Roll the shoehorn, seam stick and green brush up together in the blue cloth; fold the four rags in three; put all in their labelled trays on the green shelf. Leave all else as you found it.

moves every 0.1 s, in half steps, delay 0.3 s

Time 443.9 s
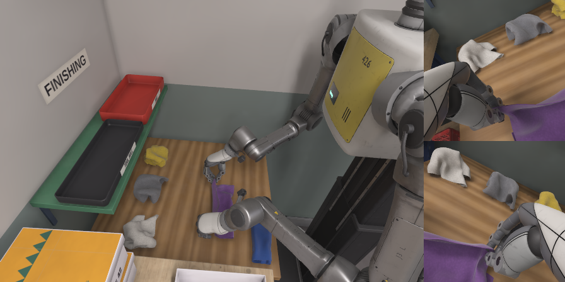C541 R513697416503598479401505510000t518545632i524560634m506560634r489556631e614646467 L508697361507598520600494495000t518454635i527446636m506450635r489448631e598641292

Rt500510496 Lt502481493
Rt500510496 Lt502481493
Rt500510496 Lt502481493
Rt500510496 Lt502481492
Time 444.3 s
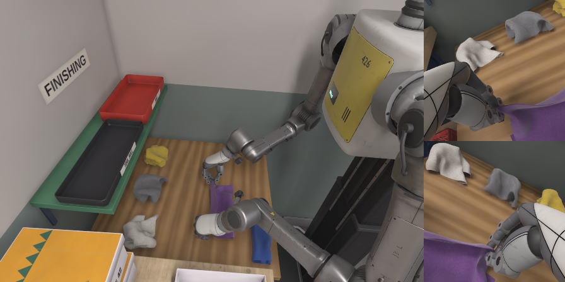C541 R511700416504598479401506510000t518545632i524560634m506560634r489556631e612646466 L507699361507598520600494495000t518454635i527446636m506450635r489448631e596642293

Rt500510496 Lt502481492
R504504501503502510500t500510496 L506504499499500507500t502481492
R508512499505504519500t500510496 L508512499498498519500t502481493
R515514497507504523500t500510496 L516514500497496526500t502481493
R518512496506504525500t500510496 L517512501497494526500t502481493
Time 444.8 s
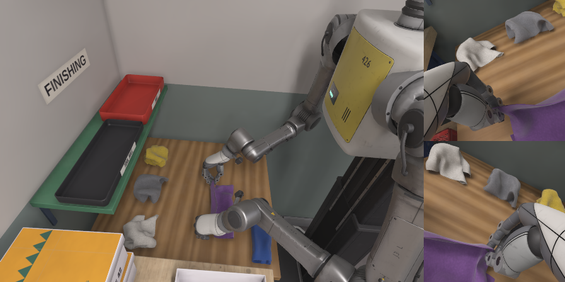C541 R511699417503598479401506510000t518545632i524560634m506560634r489556631e612646467 L507699361506598520600495495000t518454635i527446636m506450635r489448631e597642293

R521510499505506527500t500510496e554496474 L523510500499494527500t502481492
R527510498505506527500t500510496e555494485 L528510499501494528500t502481492
R532510498503504528500t500510496e554492489 L533508500502496527500t502481492
R538508497502504527500t500510496e556490488 L534506499502496527500t502481493e583494550
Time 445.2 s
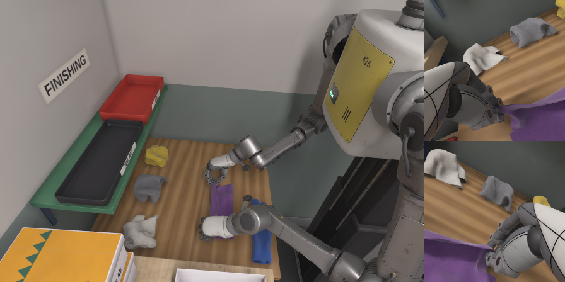C541 R513702416489598483401491513000t518545632i524560634m506560634r489556631e621646461 L508702360492598519600509497000t518454635i527446636m506450635r489448631e607643298

R535506497501504524500t500510496e550490486 L531502496502494527500t502481493e575492554
R530508498501504521500t500510496e540492485 L530506498503496522500t502481493e568492559
R525508497501502518500t500510496e527492495 L524504499504496521500t502481492e553492549
R522508497499502517500t500510496e517494508 L523508500504496518500t502481492e536490528
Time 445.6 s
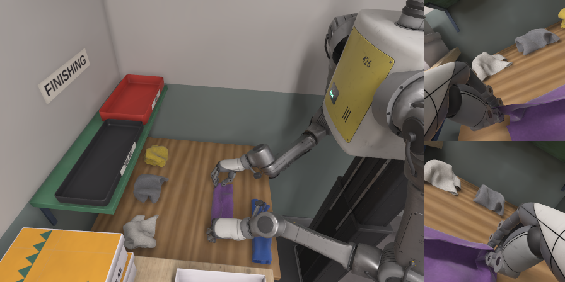C541 R518704416470594486405472516000t518545632i524560634m506560634r489556631e633644458 L513703360473594518596528501000t518454635i527447636m506450635r489448631e623643307

R520510498499502517500t500510496 L524516501502498514500t502481492e511494489
R518512499499502517500t500510496 L521516499502498514500t502481493e486496443
R511506499500502513500t500510496e494498521 L512506497503500512500t502481493e477498439
R504502498t500510496e498500506 Lt502481493e486498469
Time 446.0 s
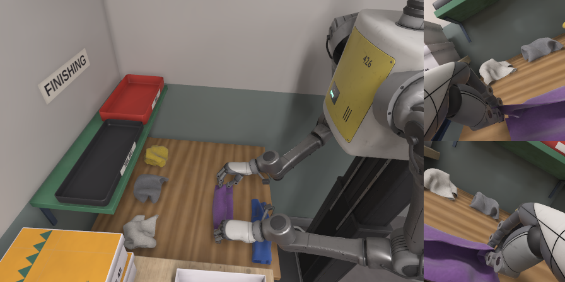C541 R524705416456589488411458518000t518545632i524560635m506560634r489556631e639643457 L519705360457589518590543504000t518454635i527447636m506450635r489448631e635641316

Rt500510496 Lt502481492
Rt500510496 Lt502481492
Rt500510496 Lt502481492
Rt500510496 Lt502481493
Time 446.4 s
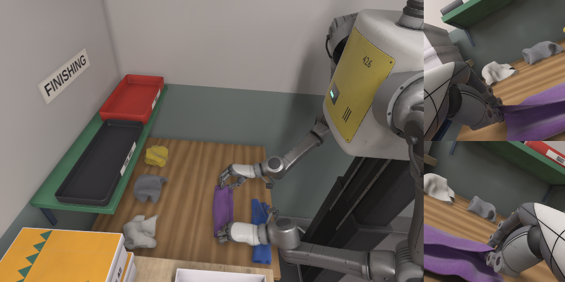C541 R525706415449585489415452519000t518545632i524560635m506560634r489556631e638642461 L521706360452585519587548505000t518454635i527446636m506450635r489448631e632640308

Rt500510496 Lt502481493
R500498500t500510496 Lt502481493
Rt500510496 Lt502481492
R500500500t500510496 Lt502481492
R500500500t500510496 Lt502481492
Rt500510496 Lt502481493
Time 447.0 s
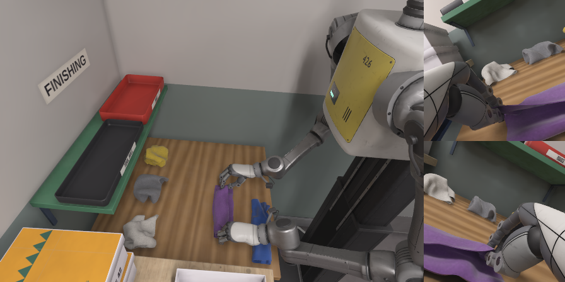C541 R525706415449585489415452519000t518545632i524560635m506560634r489556631e638642461 L521706360452586519587548505000t518454635i527446636m506450635r489448631e632640308

Rt500510496 Lt502481493
R503500500t500510496 L503500500t502481493
R508502499t500510496 L508502499t502481492
R513502500t500510496 L513504500t502481492
R513502500t500510496 L513502500t502481492
R508502499t500509497i499493498r500501500 L508500499t502482494i496511496m500503498
Rt499502499i500498499m500502500r500505500 Lt500492496i498503498m500496499r499494501
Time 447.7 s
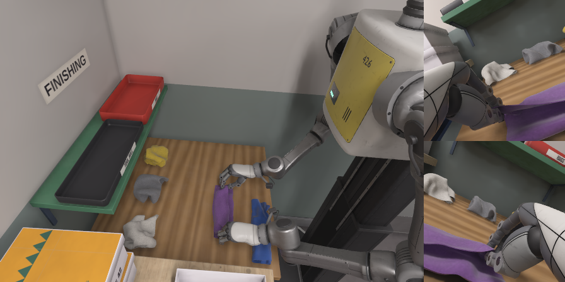C541 R525706415449585489415452519000t518545632i524560635m506560634r489556631e638642461 L521706360452586519587548505000t518454635i527446636m506450635r489448631e632640307

Rt498491501i501506500m500508501r500510500 Lt498508499i499491500m501485500r500488500
R500498500t497485502i501511501m501511501r500509499 L500500500t497516500i499483501m501480501r500485500
Rt497485502i501511501r500511500 Lt497518501i500482500m500484502
Rt499492501m500504500 Lt498510500i499489499m499492500r500491500
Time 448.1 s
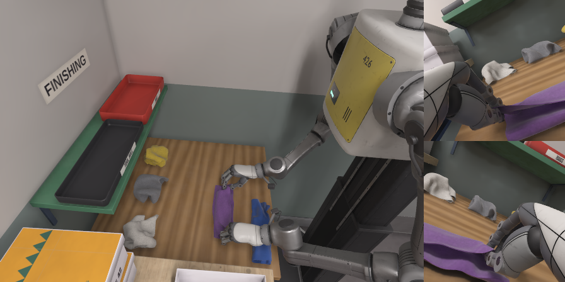C541 R527707415449585489415452519000t518545632i524561635m506561634r489558631e639642462 L523707360452585519587548505000t518454635i527446636m507449635r489447632e633640306

Ri500501500 Lr500494500
hold
R502500501
R505498507 L504498495
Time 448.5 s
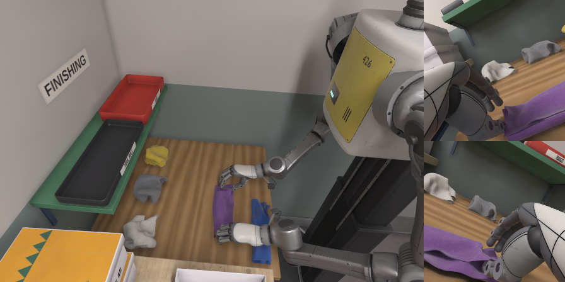C541 R527707415449585489415452519025t515530634i525572635m507571635r489571631e639642462 L523707359452586519587548505025t515470634i526429636m507429636r489431632e633640306

R509498512 L507498491
R513496516 L511496486
R515496520 L512496484
R514494518 L510494485
